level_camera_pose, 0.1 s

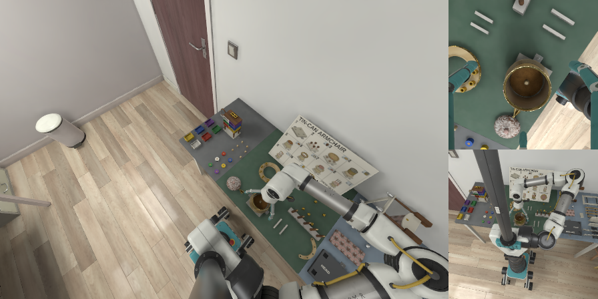R 201 859 145, 3 100 3, -75 4 -66, 175, tips 0 -96 199, 83 48 200, -83 48 200. Base. Camera 1779, 0 89 45, 100 0 0
R550715286503600503425504434175t500500500i500500500m500500500 B500500500

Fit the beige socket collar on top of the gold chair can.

R552715290502600502434503425161t500512500i490494500m510494500
